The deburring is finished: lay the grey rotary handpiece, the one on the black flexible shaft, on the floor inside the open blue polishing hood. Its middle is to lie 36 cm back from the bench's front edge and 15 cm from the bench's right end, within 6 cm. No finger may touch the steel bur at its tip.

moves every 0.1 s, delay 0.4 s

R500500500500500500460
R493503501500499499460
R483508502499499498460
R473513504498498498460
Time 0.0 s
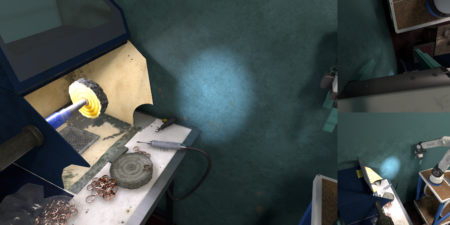C535 R610600385500600500454500411110

R465517506498496497475
R459519508499496496500
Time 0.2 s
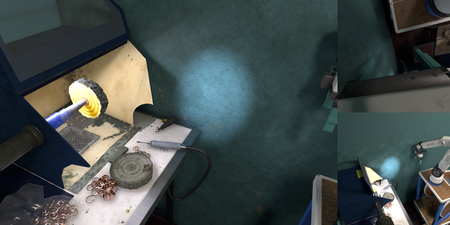C535 R609600385500600500455500411095

R457520508499496496500
R457520509498496497500
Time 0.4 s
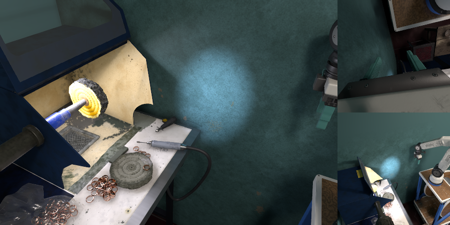C535 R603603386502600499456500410055

R457520510498496497500
R457521511498496496500
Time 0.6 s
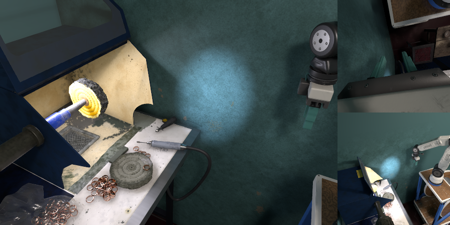C535 R591608388507600498459501409045

R458521511498496496500
R458521512499496497500
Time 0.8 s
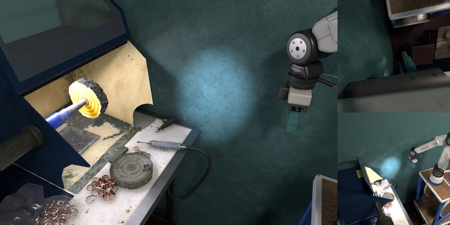C535 R584612389509600497462500408045

R458520512499496497500
R458521513499496496500
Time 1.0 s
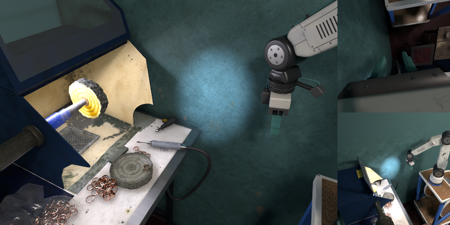C535 R573617392514599495465500406045

R459521514499496496500
R459521515499495496500
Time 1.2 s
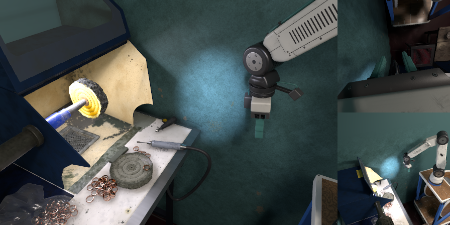C535 R566621394516599495467500405045

R460520515499495496500
R460520516499496496500
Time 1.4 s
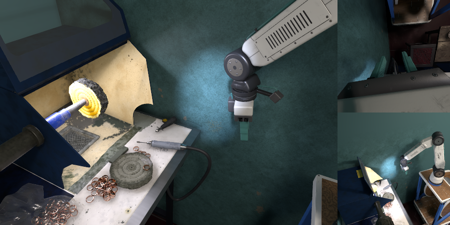C535 R556625397519598494470500405045

R460520517499496496500
R461521517499496496500
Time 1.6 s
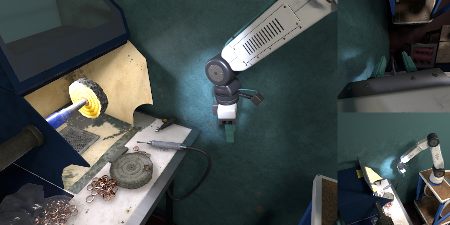C535 R547630400523597494474501404045

R464519516499496496500
R470516514499497497500
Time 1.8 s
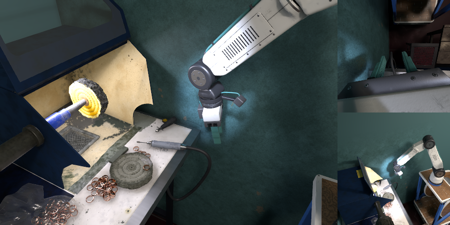C535 R536636405527596494478500403045

R478512511500497498500
R487507507
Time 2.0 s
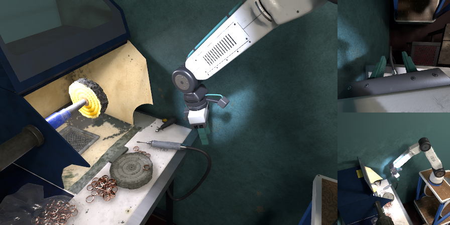C535 R530639408530595494480500402045

hold
hold
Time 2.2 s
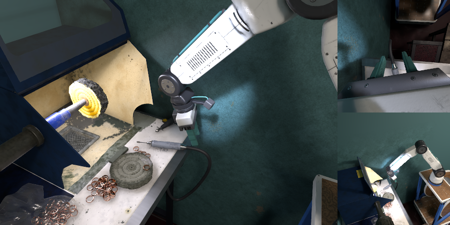C535 R523643411533594494482500402045

R500501500
R502512501500499500500
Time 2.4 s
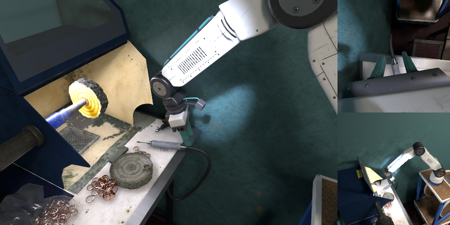C535 R519645413534594495484500401045

R504523502
R505525503500499500500
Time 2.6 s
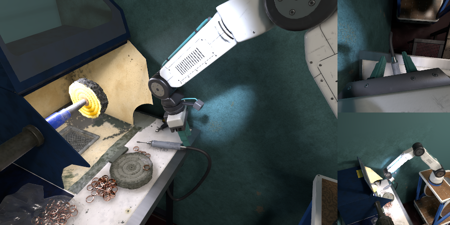C535 R519645413534594495484500401045

R504521502
R502512501
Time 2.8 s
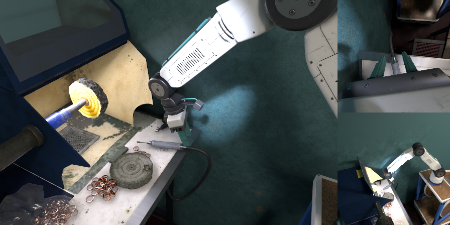C535 R520647413534594495485500401045

hold
hold
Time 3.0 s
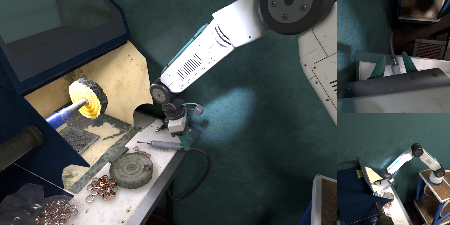C535 R521654414534594495485500401045

R501500500
hold
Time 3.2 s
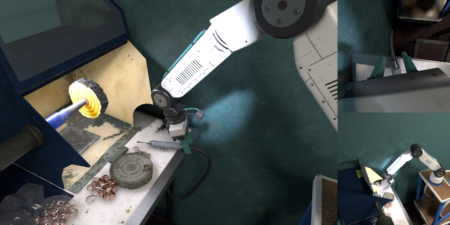C535 R521656414534594495485500401045

R500500500
R500500500500499500460
R500500500500499500460
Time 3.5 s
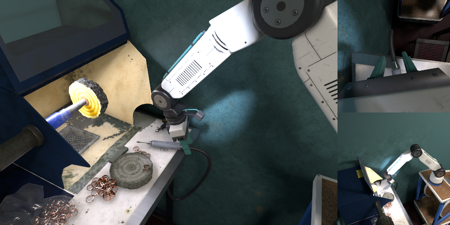C535 R521656414534594495485500401045

R500500500500500500460
hold
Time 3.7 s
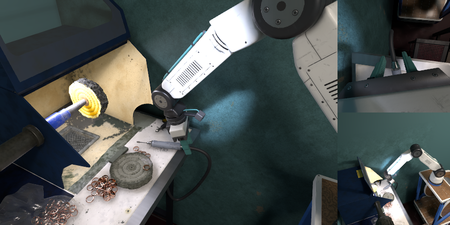C535 R521656414534594495485500401045

R500500500500500500485
hold
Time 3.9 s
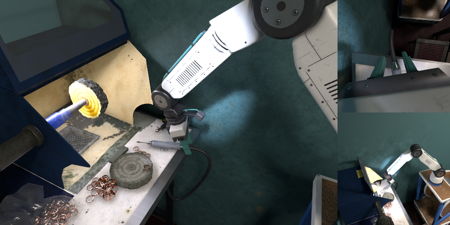C535 R521656414534594496486500401045

hold
hold
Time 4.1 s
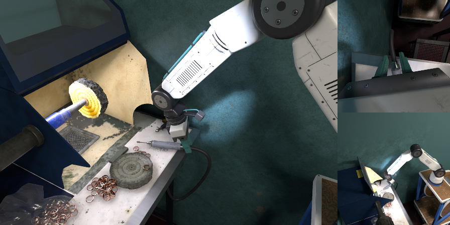C535 R521656414534594496486500401014

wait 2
R498488500500498500500
R497475502500495500500
R499468504500490501500
R502467505500485501500
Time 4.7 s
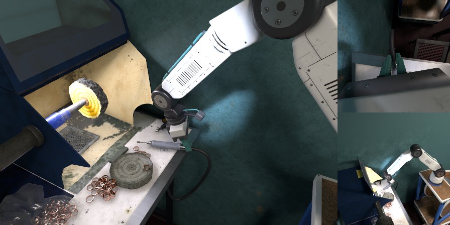C535 R521656414534594496486500401014

R506471505500483500500
R508476505500482500500
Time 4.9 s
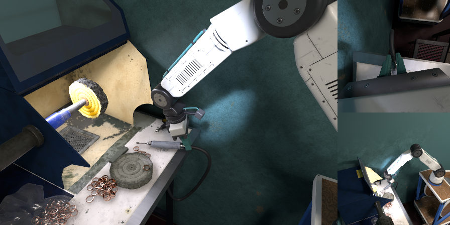C535 R520649415534594498492500400014

R508481506500482500500
R508483506500482500500
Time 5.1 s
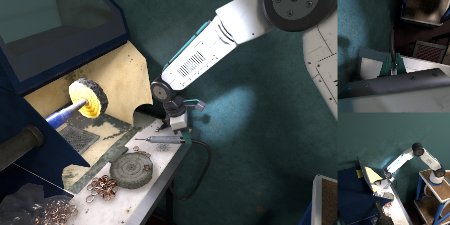C535 R521644415533594501501500400014

R508487505500481499500
R508489505500481499500
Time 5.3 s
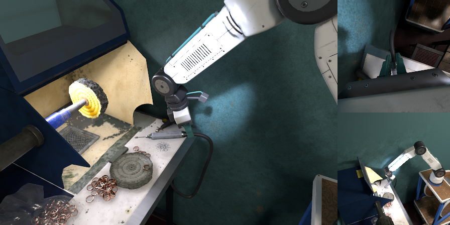C535 R523639417533594505515500401014

R507493506500482499500
R506495506501482500500
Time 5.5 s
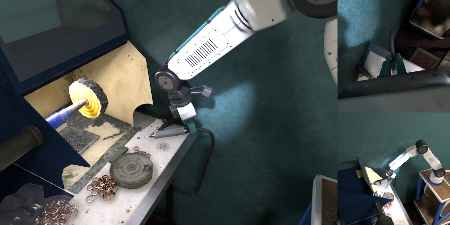C535 R525636418532594509528500404014

R505499505501481499500
R505501505501481499500
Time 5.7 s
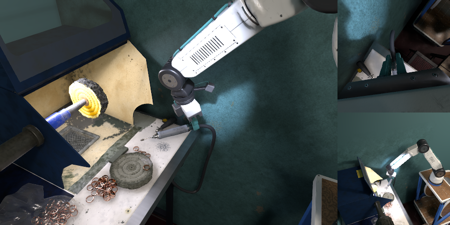C535 R526634419530594514542500409014

R503504506501482499500
R502506506502482499500
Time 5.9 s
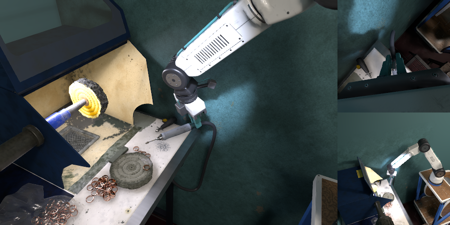C535 R528633420528594518554500416014

R499509507502481499500
R496508508502482500500
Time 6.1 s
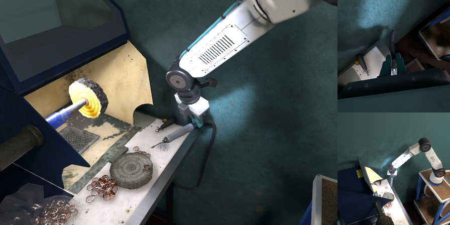C535 R529634422525594523568500427014

R492508509503485501500
R489507510503487503500
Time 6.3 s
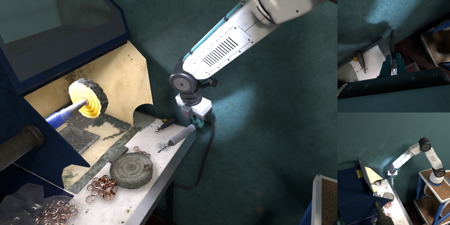C535 R529636423522593528578500437014

R485506511503488504500
R480505513503489504500
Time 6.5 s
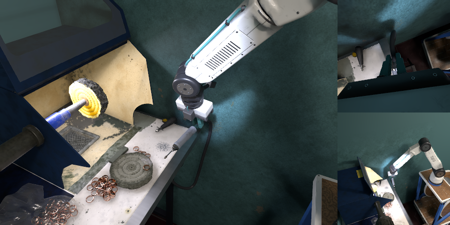C535 R528638425518593532585501448014

R475505515504490505500
R471504516504491507500
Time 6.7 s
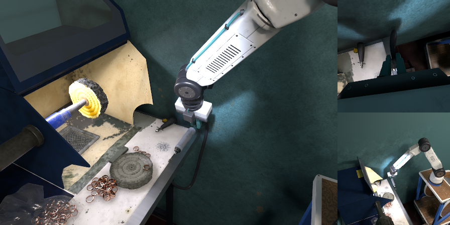C535 R526640427515593534589503454014

R468500517504491508500
R469495516504491508500
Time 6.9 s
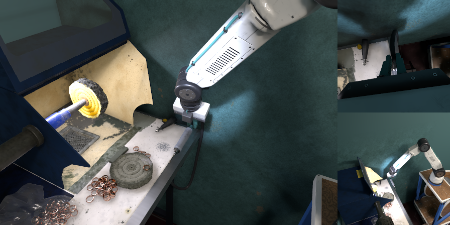C535 R520642431508592538593507463014

R476484512503493506500
R485473509502494504500
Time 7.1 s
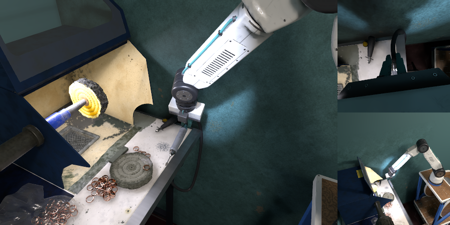C535 R514643434502592540594512468014

R492466506
R495463504502497500500
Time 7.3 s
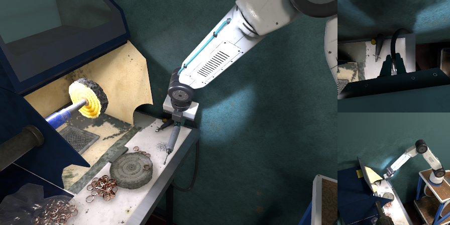C535 R508642437496591541595517472013

R495459503501498497500
R494456504501499495500
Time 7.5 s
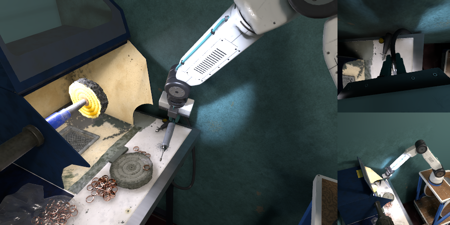C535 R506638438493591541595519475013

R494451503501499495500
R493450503501500495500
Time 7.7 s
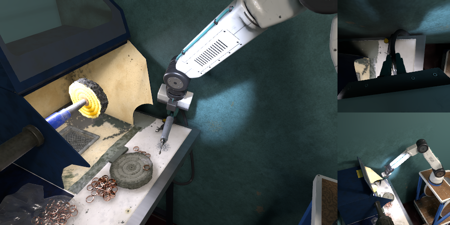C535 R505629439493591540595518476013

R491449504500501494500
R489452505500501493500
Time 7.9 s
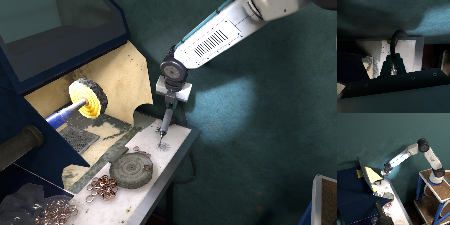C535 R504623440496592539596515476013

R483456508500503494500
R478463511501505494500
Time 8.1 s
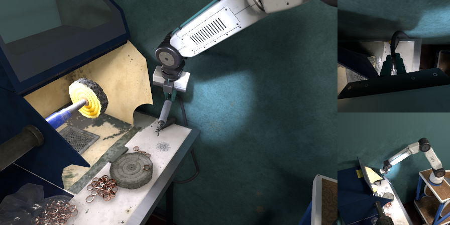C535 R503614440499592538596511475013

R476474512501505496500
R477483509502504499500
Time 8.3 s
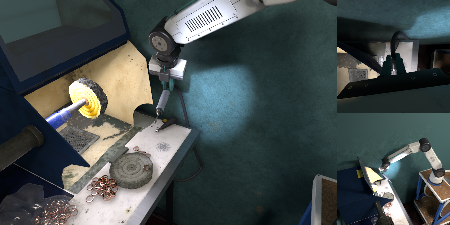C535 R501605441505593536596505473013

R485489505
hold
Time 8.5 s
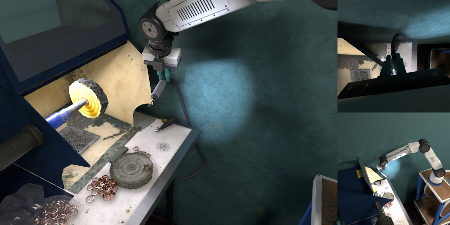C535 R495597445512593535595500468013

R498491500501499501500
R498492499
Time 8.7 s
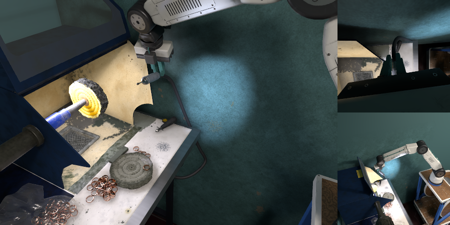C535 R492596446514593534594499465012

hold
R497493497501499501505
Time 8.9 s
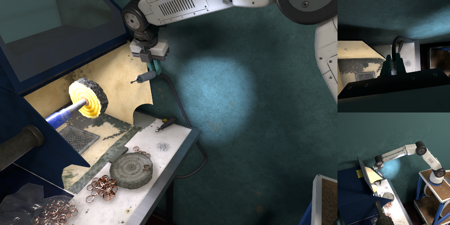C535 R491596447514593535594499465012

R493493487501502501500
R489495475501505501500
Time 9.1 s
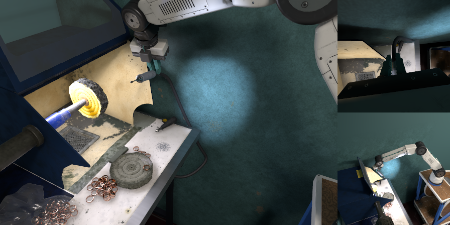C535 R491596447515593534593498464012

R486498462501508502500
R484501454500511502500
